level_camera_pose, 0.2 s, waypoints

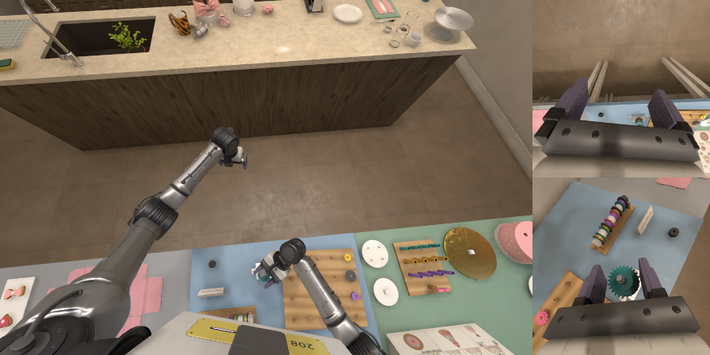R -11 795 -95, -60 60 -53, -66 0 75, 52. L -142 729 353, 0 100 0, 99 0 -15, 94. Base. Camera 1002, 0 93 36, 100 0 0
R497699226440560447434500575052 L464682338500600500599500485094 B500500500

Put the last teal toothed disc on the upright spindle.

R497699226440560447434500575061
